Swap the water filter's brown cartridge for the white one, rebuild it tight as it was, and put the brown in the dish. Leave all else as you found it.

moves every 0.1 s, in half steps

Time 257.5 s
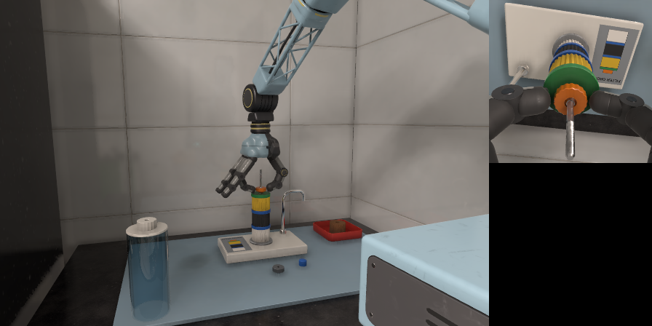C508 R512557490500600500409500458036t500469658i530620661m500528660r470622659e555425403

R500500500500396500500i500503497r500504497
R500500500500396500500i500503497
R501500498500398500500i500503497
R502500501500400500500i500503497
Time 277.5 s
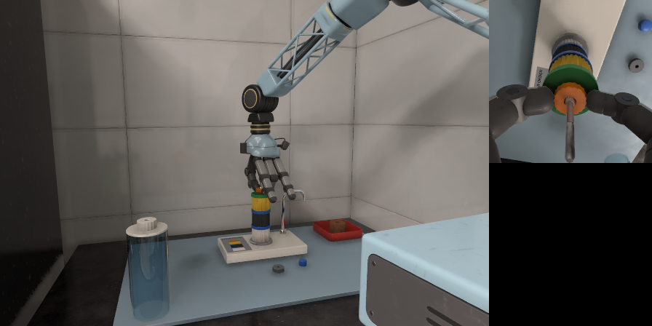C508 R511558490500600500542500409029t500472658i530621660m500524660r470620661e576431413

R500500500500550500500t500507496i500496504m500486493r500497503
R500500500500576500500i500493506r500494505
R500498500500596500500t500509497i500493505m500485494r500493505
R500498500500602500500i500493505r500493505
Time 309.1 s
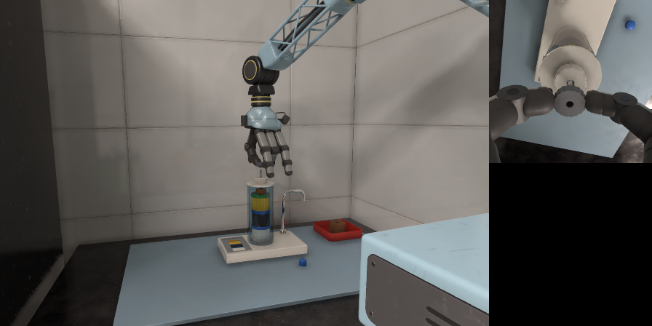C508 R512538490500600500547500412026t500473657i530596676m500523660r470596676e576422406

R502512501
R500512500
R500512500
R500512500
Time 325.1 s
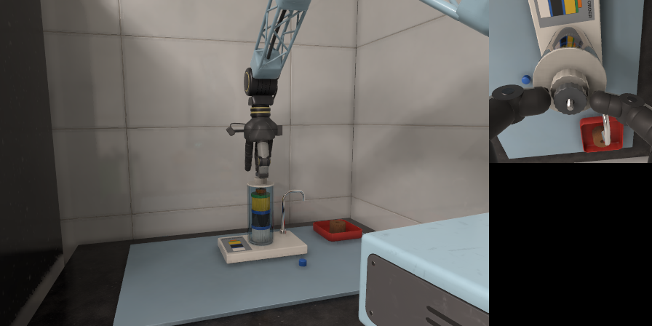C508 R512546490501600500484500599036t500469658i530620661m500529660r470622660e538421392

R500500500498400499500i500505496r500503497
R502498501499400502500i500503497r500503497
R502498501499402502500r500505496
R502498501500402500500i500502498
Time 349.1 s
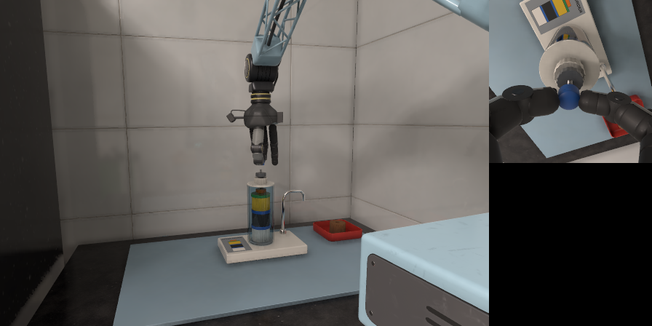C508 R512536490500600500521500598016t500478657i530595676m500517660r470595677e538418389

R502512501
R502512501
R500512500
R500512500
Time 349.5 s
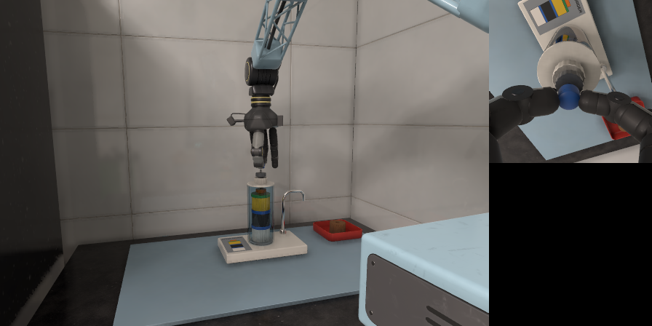C508 R512539490500600500521500598016t500478657i530595676m500517660r470595677e538419389

R500512500
R502512501
R500512500
R501512498
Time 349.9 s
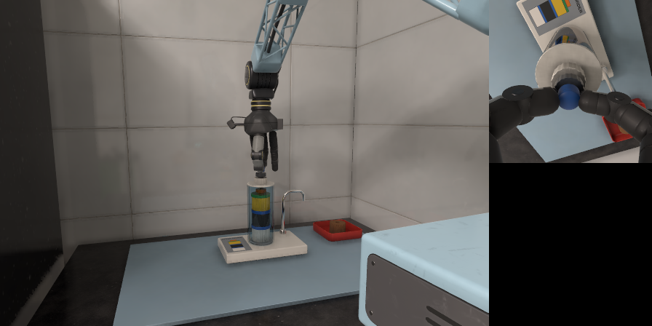C508 R512541490500600500521500598016t500478657i530595676m500517660r470595677e537420390

R501508498
hold
R500500500
hold
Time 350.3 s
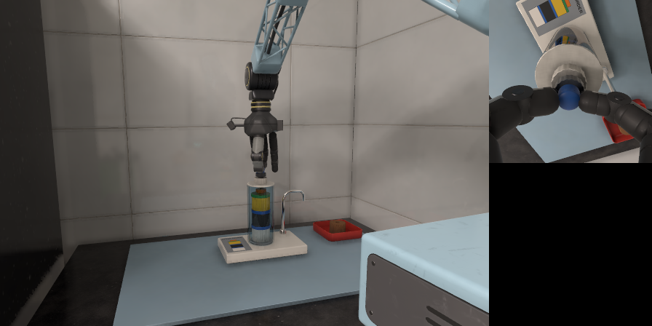C508 R512542490500600500521500598016t500478657i530595676m500517659r470595677e537420390

hold
hold
hold
hold
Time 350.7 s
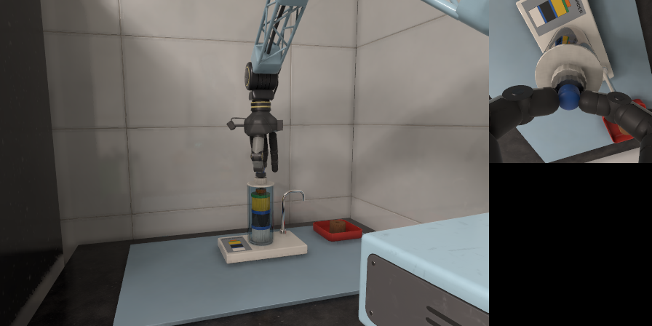C508 R512542490500600500521500598016t500478657i530595676m500517659r470595677e537420390

Rt500503499m500495498
R500500500500498500500t500501500m500499500
Rt500499500m500501500
hold
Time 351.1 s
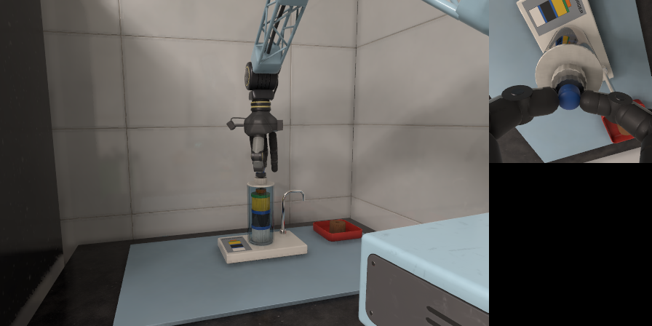C508 R512542490500600500520500598018t500477658i530595676m500518660r470595677e537420390

Rt500499500
Rt500499500m500501500
Rt500496500m500504500
Rt500493500i500512494m500508500r500512493
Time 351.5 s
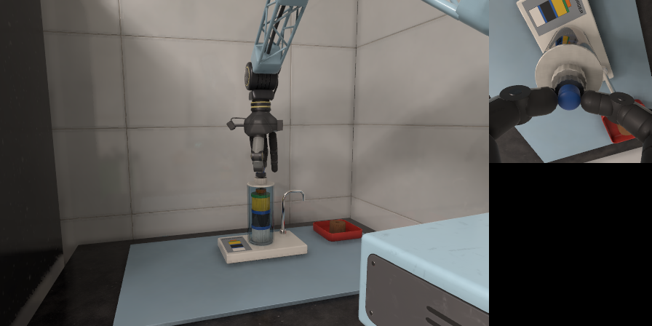C508 R512542490500600500520500598023t500475658i530596676m500521660r470595676e537420390

Rt500494500i500517491r500517491
R500498500t500498500i500521487m500504500r500523486
R501488498t500501500i500517487m500501500r500517488
R501478498i500512490r500510492
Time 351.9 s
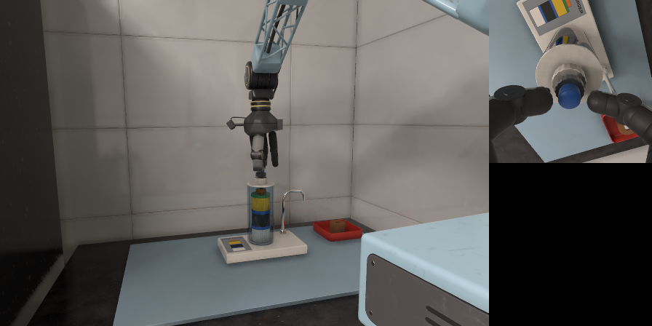C508 R512541490500600500520500598032t500471657i530616664m500526660r470617664e537420390

R501472498502500501500i500508493r500507494
R499474498r500505495
Ri500503498
R500494500r500502498
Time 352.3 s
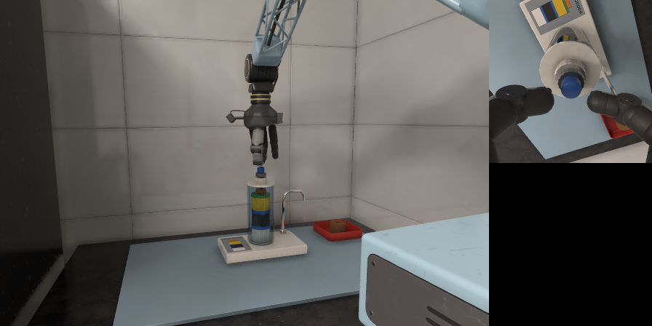C508 R511536490500600501520499598031t500472657i530625657m500526660r470623658e538417388

hold
hold
hold
R498500499500498500500t500503500m500497500
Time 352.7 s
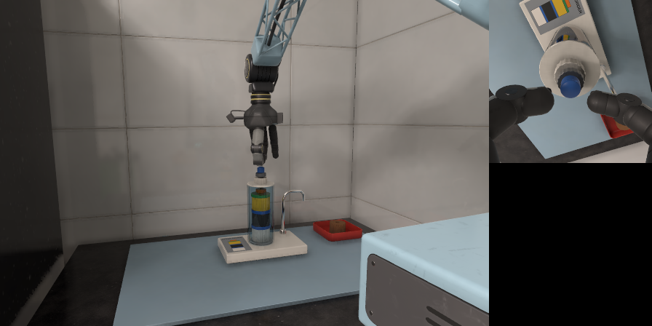C508 R512536490500600501520499598031t500472658i530625657m500526660r470625657e538417388

Rt500505500m500495500
R500500500500498500500
Rm500495500
Rt500503500m500495500
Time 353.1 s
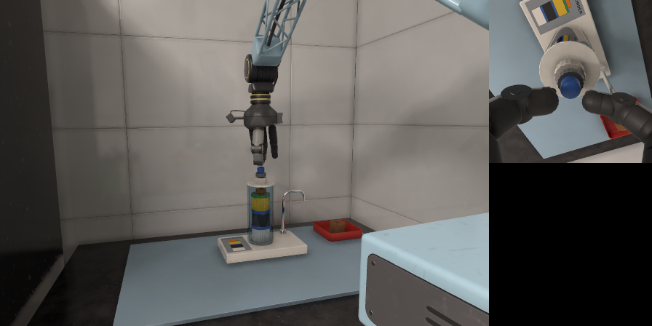C508 R511536490500600501519499598021t500477658i530625657m500521660r470625657e538417388

hold
Rt500503500m500495500
Rt500503500m500495500
Rt500504500
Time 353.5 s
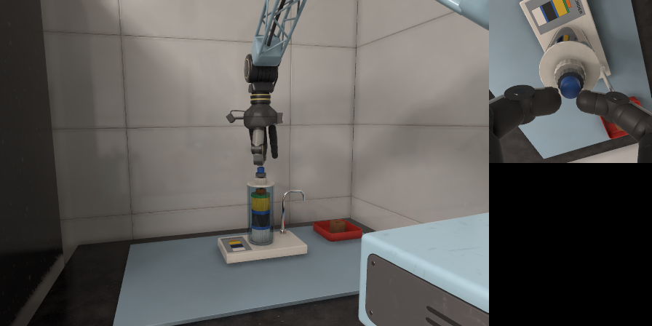C508 R511536490500600501519499598012t500479658i530625657m500515660r470625657e538417388

Rt500504500m500495500
R500508500500502500500t500504500m500495500
R500516500500504500500t500504500
R500520500t500505499m500495500
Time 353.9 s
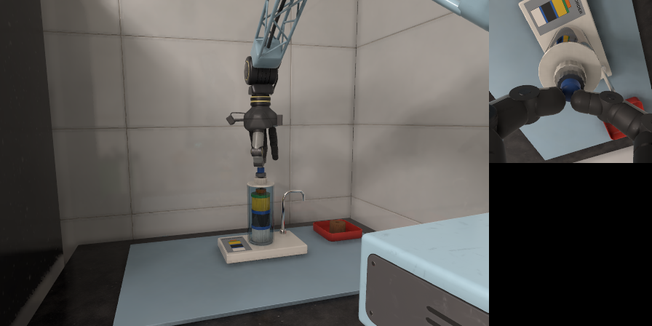C508 R511538490500600501521499598003t500484658i530625657m500510659r470625657e538418389

R500516500500502500500
R502516501t500501499m500499499r500499501
R502522501t500501499i500497502m500498499r500496504
R502526501i500496504r500494505
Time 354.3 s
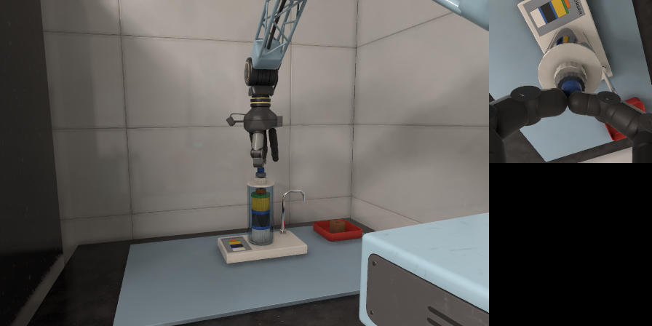C508 R511539490500600501521499598000t500485656i530623659m500507657r470623658e538418389

R502528501i500496504r500493506
R501530502i500493505
R501532502i500497503r500495504
R501530502
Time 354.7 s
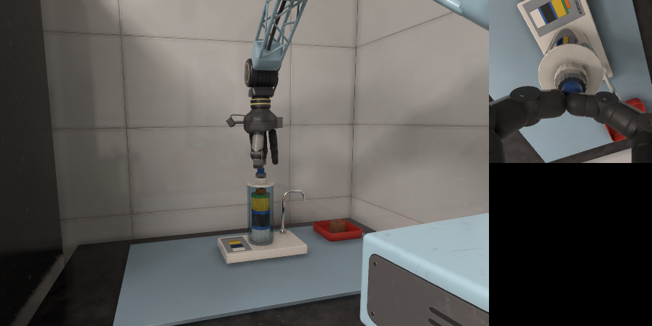C508 R511540490500600501521499598000t500485654i530615665m500505655r470617663e538419389

hold
hold
R501514502t500498505i500503497m500504506
R501496502t500484515i500505496m500518514r500504497
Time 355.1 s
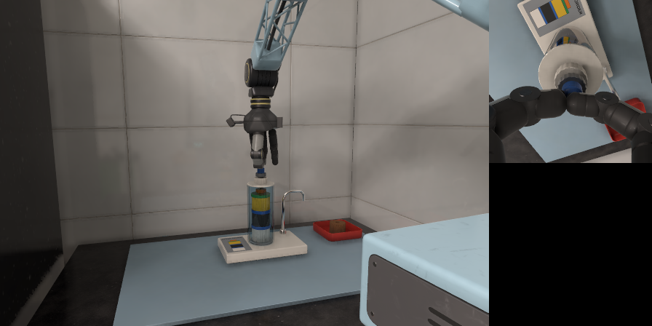C508 R511539490500600501521499598000t500485655i530616664m500505656r470615665e538419389

R502462499t500467520m500539521r500509493
R506426493t500461518m500548520r500510492
R513406474i500505496m500545513
R520402456i500504496m500521503
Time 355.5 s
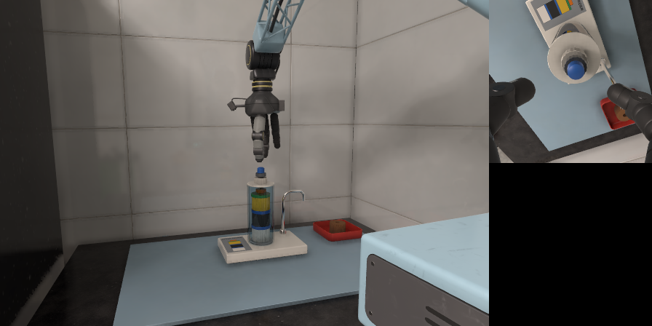C508 R513525487500600501521499598083t500448675i530621660m500554678r470624658e540413384

R525414438m500506501
R528428435i500504496m500499500
R523450446t500499499i500503497
R516468465
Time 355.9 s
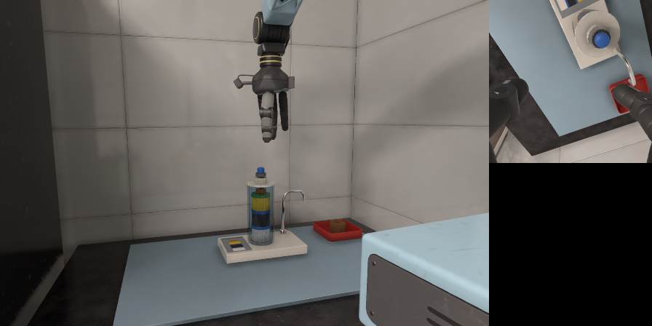C508 R518512475499600501521499598089t500443676i530620661m500556678r470624657e547400372

R507486483
R502496494i500503497
hold
Ri500503497
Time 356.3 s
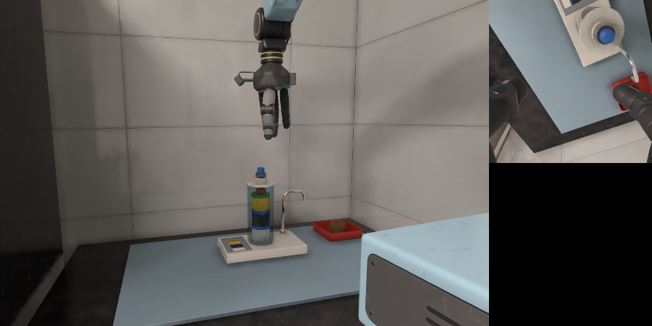C508 R518511474500600501521499598090t500443676i530619662m500556678r470624657e547399370

Ri500503497
Ri500503497
Ri500507494
hold
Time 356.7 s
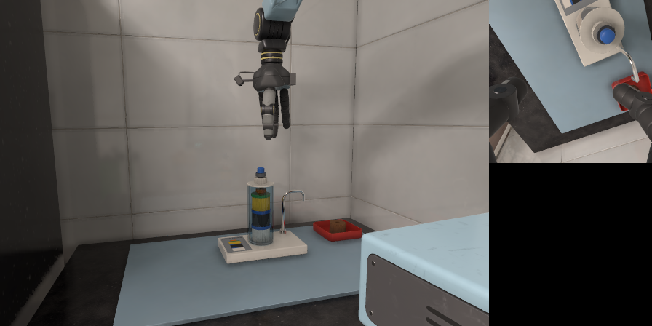C508 R518511474500600501521499598090t500443676i530620662m500556678r470624657e547399370

Ri500507494
hold
hold
hold
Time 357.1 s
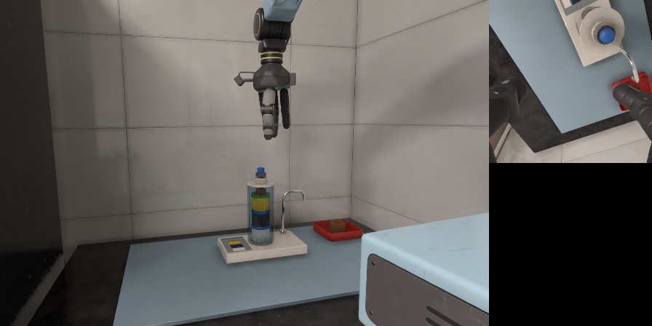C508 R518511474500600501521499598090t500443676i530625657m500556678r470624657e547399370

hold
hold
hold
hold
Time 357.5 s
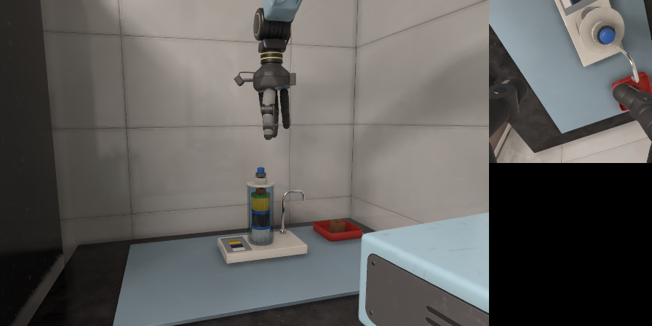C508 R518511474500600501521499598090t500443676i530625657m500556678r470624657e547399370

done
